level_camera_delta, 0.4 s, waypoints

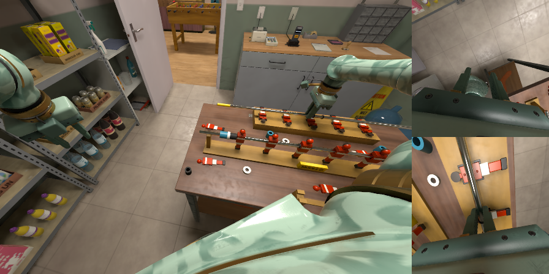R 486 431 494, 0 100 -1, 20 0 98, 13. L -375 308 247, -13 98 15, 74 0 67, 42. Base. Head -23 50. Camera 521, 0 77 64, 100 0 0

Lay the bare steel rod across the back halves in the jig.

R500503500500500500487 L500500500500500500501 B500500500
